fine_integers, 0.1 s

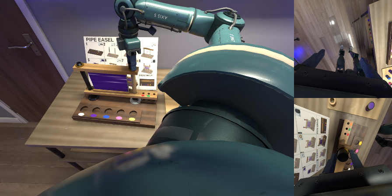R 393 -422 265, 1 1 -100, -84 55 0, 42. L 376 180 337, 0 0 -100, 0 -100 0, 110. Base. Head -56 48. Camera 73 -65 583, 37 -55 -74, -83 -56 0
39322,-42241,26533,-14866,27569,48,4205,37602,17978,33661,31413,23,3,11000,0,0,0,-9757,8404

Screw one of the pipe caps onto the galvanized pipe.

39321,-42243,26456,-21100,23162,82,4205,37613,17985,33637,31413,24,3,11000,5,5,0,-9753,8404
